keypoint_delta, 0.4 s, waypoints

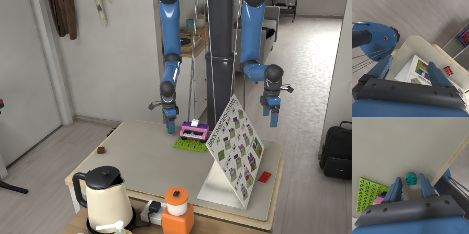R -77 903 1497, 0 100 0, -26 0 96, 46. L 383 787 1346, 0 100 0, 8 0 -100, 94. Base. Camera 938, -3 49 87, 100 6 0

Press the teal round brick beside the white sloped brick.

R500508500 L500500500 B500500500
